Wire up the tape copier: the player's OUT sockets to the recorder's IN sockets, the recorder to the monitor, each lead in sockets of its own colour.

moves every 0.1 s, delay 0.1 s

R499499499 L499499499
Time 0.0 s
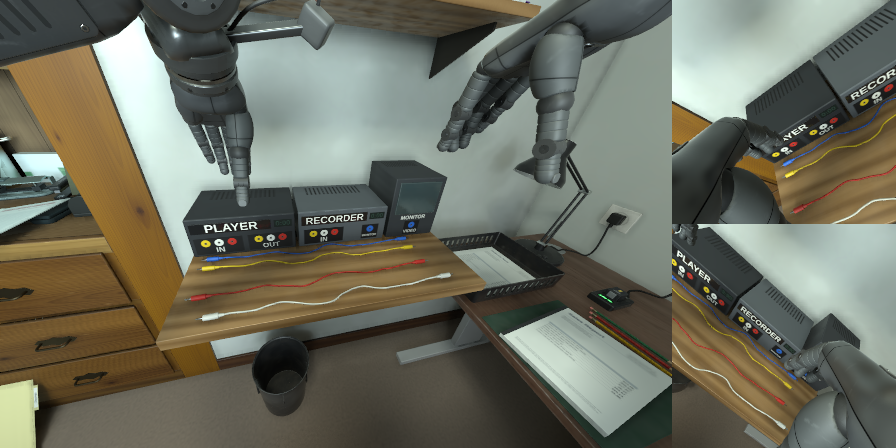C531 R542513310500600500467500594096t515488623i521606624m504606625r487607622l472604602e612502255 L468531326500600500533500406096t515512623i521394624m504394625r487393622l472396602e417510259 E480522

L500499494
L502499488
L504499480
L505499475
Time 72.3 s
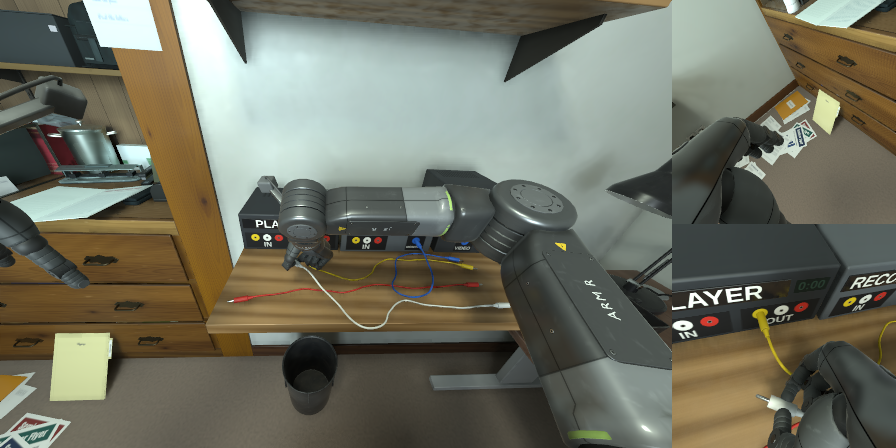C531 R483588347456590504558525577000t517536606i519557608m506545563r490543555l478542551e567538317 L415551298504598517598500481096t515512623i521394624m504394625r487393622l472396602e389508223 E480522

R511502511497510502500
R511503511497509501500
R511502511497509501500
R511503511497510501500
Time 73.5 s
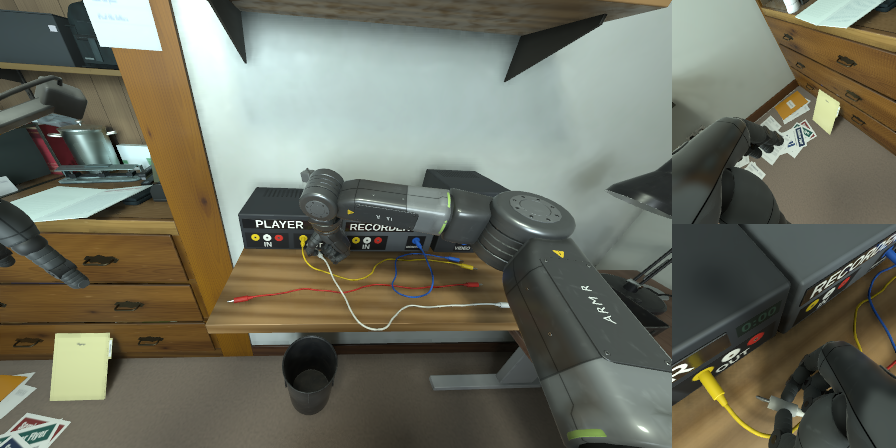C531 R494592361453588509580538547000t517536606i519557608m506545563r490543555l478542551e570542317 L415551298503598517598500481096t515512623i521394624m504394625r487393622l472396602e389508223 E480522

Rt500507497i502493496
hold
hold
hold
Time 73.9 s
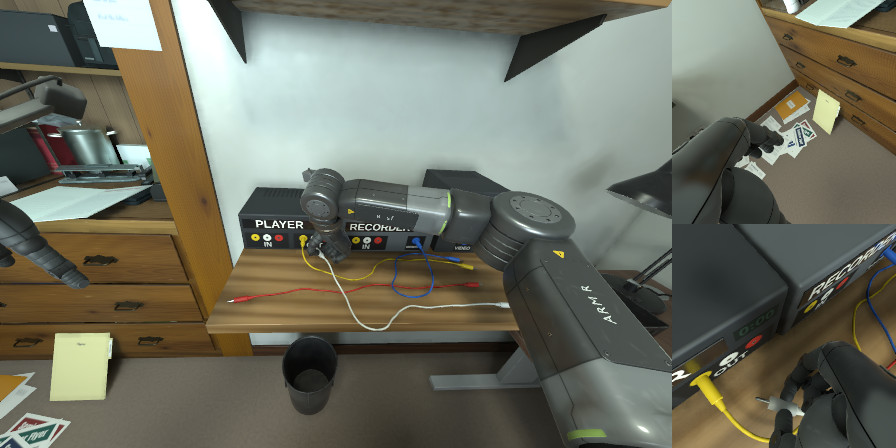C531 R495592361454588509580537546000t516536606i520557608m506545563r490543555l478542551e570542317 L415551298503598517598500481096t515512623i521394624m504394625r487393622l472396602e389508223 E480522

hold
R500499499
R500499499500501500500
R499499500499504500500
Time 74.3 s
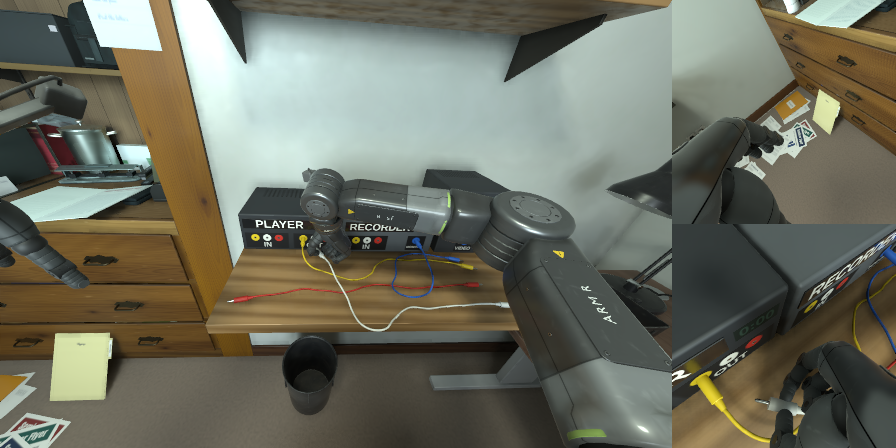C531 R495592361454588509580537546000t516536606i520556608m506545563r490543555l478542551e570542317 L415551298503598517598500481096t515512623i521394624m504394625r487393622l472396602e389508223 E480522

R499499502498508499500
R498499503497512499500
R498500503497515498500
R498500503496516498500
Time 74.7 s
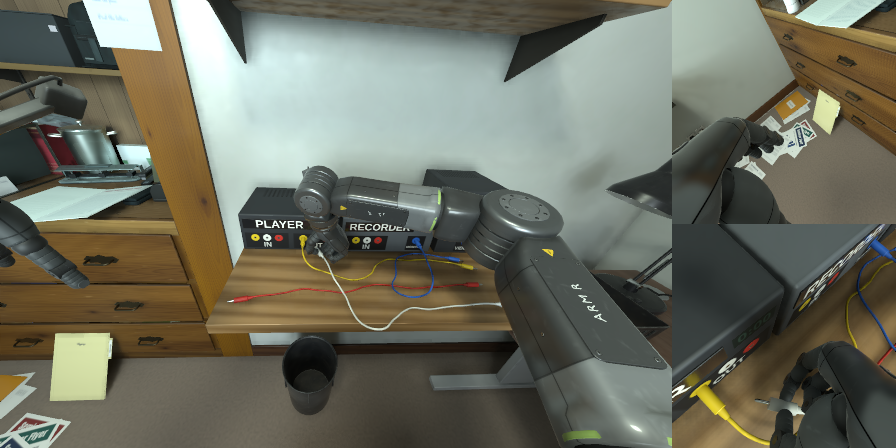C531 R494593362457589513587538532000t516536606i520556608m506545563r490543555l478542551e565541318 L415551298503598517598500481096t515512623i521394624m504394625r487393622l472396602e389508223 E480522

R498500503496515498500
R497499503497515499500
R497499504498516499500
R496500506499516499500
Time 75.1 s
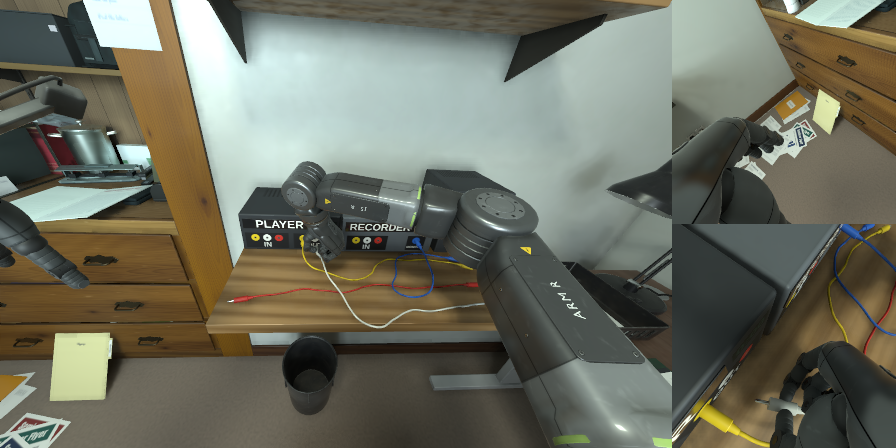C531 R493593364461591517592537513000t516536606i520556608m506545563r490543555l478542551e559541318 L415551298503598517598500481096t515512623i521394624m504394625r487393622l472396602e390508223 E480522

R496501508499516500500
R496501508500514500500
R497500508500512500500
R497500507500511500500
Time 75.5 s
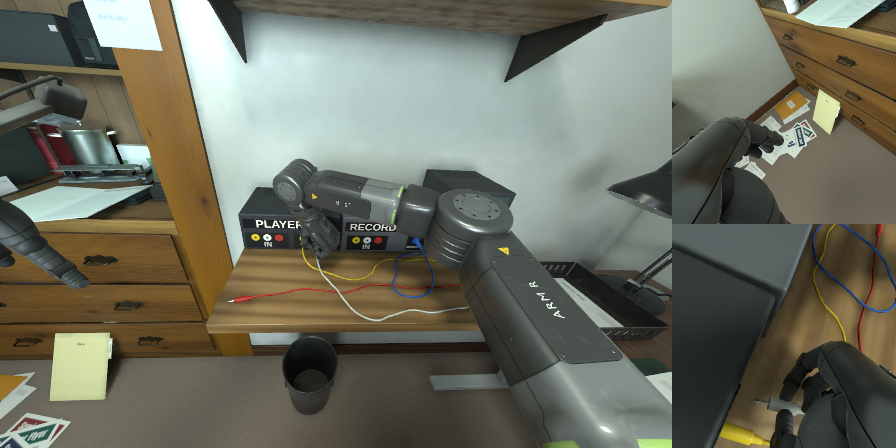C531 R491594367466591524593536493000t515536606i520557608m506545563r490543555l478542551e551542319 L415551298503598517598500481096t515512623i521394624m504394625r487393622l472396602e390508223 E480522

R498499505500509500500
R499499502501505500500
hold
hold
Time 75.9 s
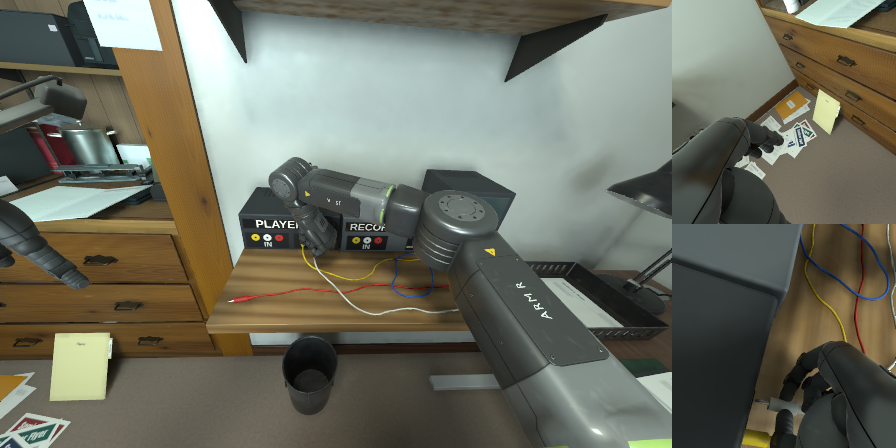C531 R491594370469591527592536483000t515536606i520557608m506545563r490543555l478542551e546543318 L415551298504598517598500481096t515512623i521394624m504394625r487393622l472396602e390508223 E480522

hold
R501499501499500500500
R502498504498500500500
R501499506
R501499507
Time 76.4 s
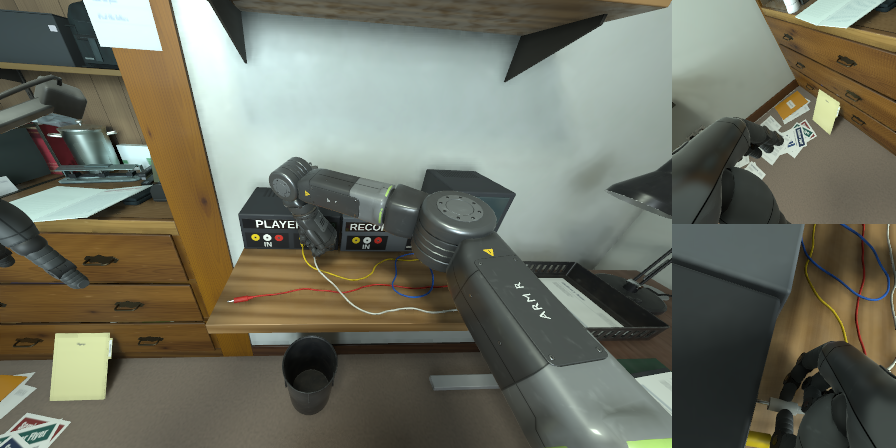C531 R491594371469592526592536482000t515536606i520557608m506545563r490543555l478542551e545543318 L415551298504598517598500481096t515512623i521394624m504394625r487393622l472396602e390508223 E480522

R501499508
R501498508500501501500
R501499505t503508496
Rt503509495i500491495
